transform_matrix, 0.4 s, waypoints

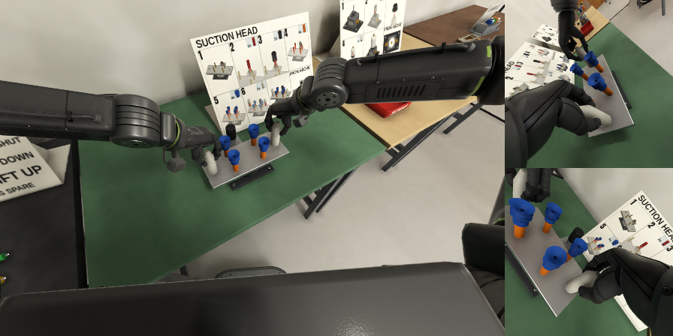R 501 -102 119, -1 -1 -100, 72 69 -2, 20, tips 13 25 104, 21 59 105, 5 57 105, -8 34 50, -18 33 45. L 410 87 121, -1 2 -100, -67 75 2, 20, tips 15 -24 104, 19 -56 105, 5 -57 105, -8 -33 51, -18 -33 46. Base. Camera 124 -5 510, 54 -4 -84, -7 -100 0
right matrix: -0.694 0.720 -0.014 0.501 0.720 0.694 -0.013 -0.102 0.001 -0.019 -1.000 0.119; gripper: 0.020; thumb: 0.013 0.025 0.104; index: 0.021 0.059 0.105; middle: 0.005 0.057 0.105; ring: -0.008 0.034 0.050; little: -0.018 0.033 0.045
left matrix: -0.746 -0.666 -0.014 0.410 -0.666 0.745 0.018 0.087 -0.002 0.023 -1.000 0.121; gripper: 0.020; thumb: 0.015 -0.024 0.104; index: 0.019 -0.056 0.105; middle: 0.005 -0.057 0.105; ring: -0.008 -0.033 0.051; little: -0.018 -0.033 0.046
base: 0.000 0.000 0.000

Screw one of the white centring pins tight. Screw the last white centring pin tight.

right matrix: 0.050 0.999 -0.004 0.500 0.999 -0.050 0.002 -0.099 0.002 -0.005 -1.000 0.121; gripper: 0.006; thumb: 0.014 0.035 0.101; index: 0.019 0.050 0.103; middle: 0.005 0.052 0.102; little: -0.018 0.034 0.043
left matrix: -0.997 0.079 -0.003 0.414 0.079 0.997 0.007 0.089 0.003 0.007 -1.000 0.122; gripper: 0.006; thumb: 0.011 -0.033 0.101; index: 0.020 -0.050 0.103; middle: 0.005 -0.050 0.103; ring: -0.008 -0.034 0.049; little: -0.018 -0.034 0.043
